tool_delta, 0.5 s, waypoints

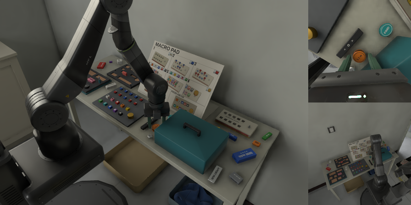R 5 732 753, 0 100 0, 100 0 6, 52. Base. Camera 759, -1 62 78, 100 1 0

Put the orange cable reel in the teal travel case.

R500501505500500501460 B500500500
